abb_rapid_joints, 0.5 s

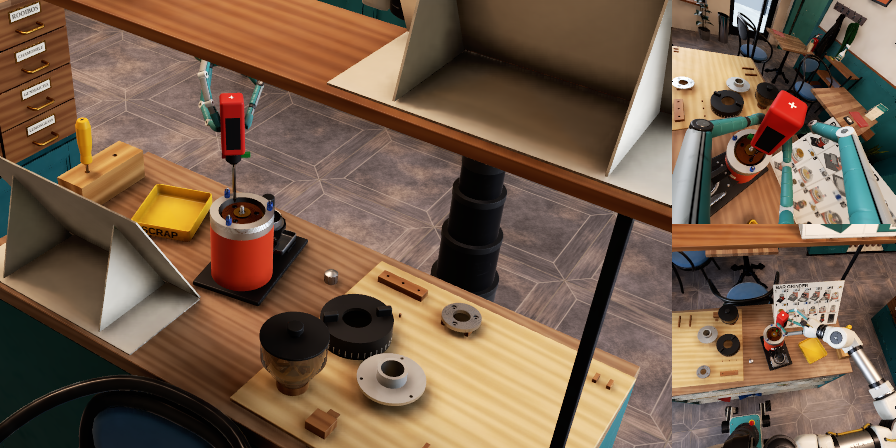R joints 86 94 -88 111 -50 38 -137, 542 -296 1170, 61 61 -50, 70 -72 -3, 30, tips 0 -37 198, 8 11 195, -8 11 195. Torso joints 405. Base. Camera 1653 625 1991, -70 -42 -58, -55 83 6
MoveAbsJ [86.0,94.4,-88.0,111.5,-50.3,38.2,-137.4], vmax, fine, tool0;
g_MoveTo 30.0;
Set_thumb [0.0,-37.4,198.0];
Set_index [7.7,11.0,194.9];
Set_middle [-8.1,10.7,195.2];
Set_torso [405.5];
Set_base [0.0,0.0,0.0];

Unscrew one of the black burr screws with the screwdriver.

MoveAbsJ [84.9,94.5,-89.3,111.7,-49.1,36.4,-139.7], vmax, fine, tool0;
g_MoveTo 28.1;
Set_thumb [-0.5,14.0,178.6];
Set_index [-0.4,-23.0,183.8];
Set_middle [7.3,-23.0,181.2];
Set_base [0.0,-0.2,0.0];
